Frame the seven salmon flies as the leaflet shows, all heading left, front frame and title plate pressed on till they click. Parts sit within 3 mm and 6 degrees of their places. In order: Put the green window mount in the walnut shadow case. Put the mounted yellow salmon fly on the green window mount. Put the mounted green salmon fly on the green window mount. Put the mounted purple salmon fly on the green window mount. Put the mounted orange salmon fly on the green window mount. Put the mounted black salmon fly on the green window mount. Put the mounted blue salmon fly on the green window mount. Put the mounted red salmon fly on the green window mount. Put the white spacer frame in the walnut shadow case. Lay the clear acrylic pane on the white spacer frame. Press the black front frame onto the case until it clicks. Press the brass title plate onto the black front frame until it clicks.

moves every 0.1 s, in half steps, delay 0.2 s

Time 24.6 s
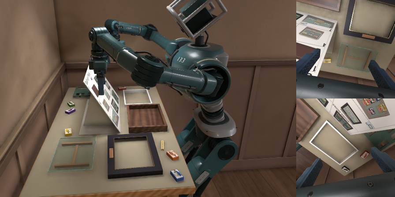C524 R459607612511599509410506542110e506570658 L457603497501600500511500401110e503564440

R424528567488496502500
R425538563487486506500
R425546561487478508500
R428554558489472508500
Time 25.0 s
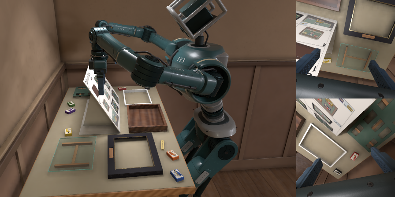C524 R444612627514599500412512546110e504573657 L457603497501600500511500401110e503564440

R433562551491470508500
R443574548497468507500
R454586544503468508500
R461594537508468511500
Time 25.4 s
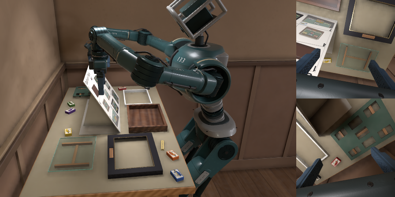C524 R429623639511599492405513527110e498577653 L457603497501600500511500401110e503564440

R464596530510468513500
R466594526508468511500
R467588522506470511500
R474568514504478510500
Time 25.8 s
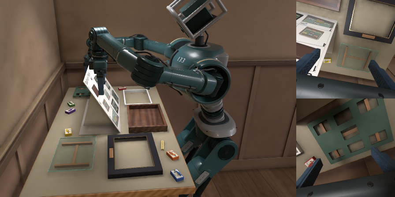C524 R420642647507600498400507504110e492585649 L457603497501600500511500401110e503564440

R485546508501488506500
R492522503501494504500
R496508501500498502500
hold
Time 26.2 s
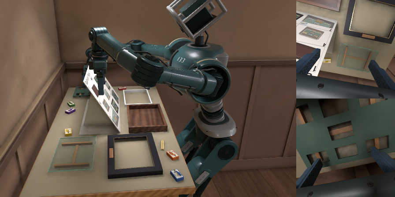C524 R415657651501600500401501488110e489592645 L457603497501600500511500401110e503564440

hold
R499508494
R498514490502498498500
R498516490
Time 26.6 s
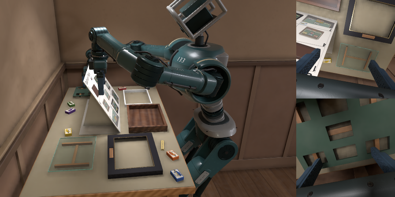C524 R415658651501600500401501487110e489592644 L457603497501600500511500401110e503564440

R499514496
hold
hold
R500500500
